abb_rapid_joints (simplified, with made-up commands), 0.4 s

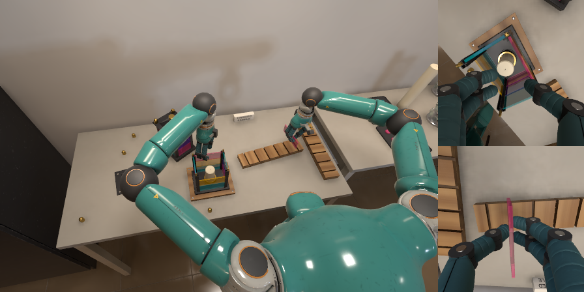R joints 86 56 -73 91 -88 86 139, 503 -194 129, 0 1 -100, -5 100 1, 0, tips 0 -8 145, 12 8 146, -12 7 147. L joints 89 62 -65 95 -82 97 15, 477 211 207, -4 -1 -100, 79 -62 -2, 33, tips 0 26 145, 12 -25 146, -12 -25 146. Torso joints 483. Base. Camera -37 333 953, 56 -19 -80, -28 -96 3
T_ROB_R: MoveAbsJ [86.4,56.4,-73.2,90.8,-87.8,86.1,139.4], v10, fine, tool0;
T_ROB_R: g_MoveTo 0.0;
T_ROB_R: Set_thumb [0.0,-8.1,144.6];
T_ROB_R: Set_index [11.5,7.7,145.8];
T_ROB_R: Set_middle [-11.5,7.3,146.6];
T_ROB_L: MoveAbsJ [88.8,61.6,-65.0,94.8,-81.8,96.6,15.0], v10, fine, tool0;
T_ROB_L: g_MoveTo 33.4;
T_ROB_L: Set_thumb [0.0,25.7,144.9];
T_ROB_L: Set_index [11.5,-24.8,146.1];
T_ROB_L: Set_middle [-11.5,-24.8,146.3];
Set_torso [483.4];
Set_base [0.0,0.0,0.0];

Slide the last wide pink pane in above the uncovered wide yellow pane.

T_ROB_R: Set_thumb [0.0,19.3,126.5];
T_ROB_R: Set_index [11.5,-13.2,134.3];
T_ROB_R: Set_middle [-11.5,-16.4,133.8];
T_ROB_L: MoveAbsJ [90.0,62.7,-63.6,98.2,-80.9,98.0,1.0], v60, fine, tool0;
T_ROB_L: g_MoveTo 33.7;
T_ROB_L: Set_thumb [0.0,25.3,144.8];
T_ROB_L: Set_index [11.5,-24.9,146.0];
T_ROB_L: Set_middle [-11.5,-24.9,146.3];
Set_base [0.0,0.1,0.0];
